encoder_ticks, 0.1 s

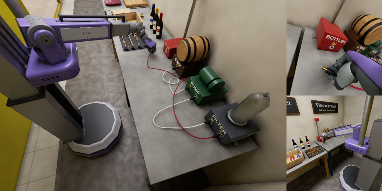R joints -19 76 118 -37 -57 79, 706 138 859, 8 6 -100, 73 -68 2, 11, tips 15 33 121, 24 60 122, 6 58 123, -8 29 69, -16 31 59. Torso joints 703. Base. Camera 295 -737 1522, 22 55 -80, 94 -35 1
1830,2909,118,1624,1397,2952,11,15,33,121,24,60,122,6,58,123,-8,29,69,-16,31,59,703,0,0,2048

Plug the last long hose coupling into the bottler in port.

1815,2916,151,1580,1264,3122,0,17,49,116,23,53,121,6,50,120,-8,29,65,-16,31,57,703,0,0,2048
